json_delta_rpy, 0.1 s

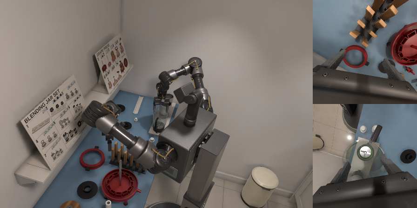R 403 -325 196, -13 11 -99, 65 76 0, 89. L 480 160 202, 0 0 -100, -71 71 0, 110. Base. Camera -281 976 1364, 39 -70 -60, -83 -55 10

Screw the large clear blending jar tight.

{"right": {"position": {"x": 0.6, "y": 0.4, "z": 0.3}, "rotation": {"roll": 0.1, "pitch": -0.1, "yaw": -3.6}, "grip": 1.00}}
